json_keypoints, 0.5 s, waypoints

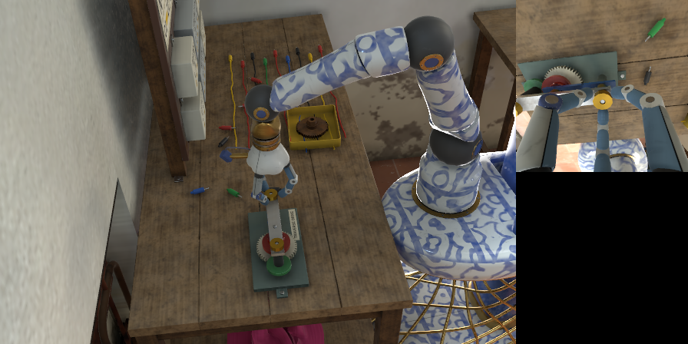R 483 -14 110, 1 -1 -100, -68 -73 0, 33, tips 0 -24 146, 22 11 146, -20 14 146. Base. Camera 605 931 1037, -8 -74 -67, -98 18 -8
{"arm": {"points": [482.3, -12.3, 230.0, 500.9, 5.6, 109.9, 465.1, -33.0, 110.1], "thumb": [0.0, -24.0, 146.1], "index": [22.1, 10.9, 146.0], "middle": [-20.1, 13.8, 145.8]}, "base": [0.0, 0.0, 0.000]}

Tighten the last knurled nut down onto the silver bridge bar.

{"arm": {"points": [480.9, -12.5, 252.9, 503.2, 9.3, 132.7, 460.1, -37.1, 133.0], "thumb": [0.0, -31.5, 147.1], "index": [27.2, 15.8, 147.0], "middle": [-27.5, 16.1, 146.9]}, "base": [-0.1, 0.0, 0.000]}
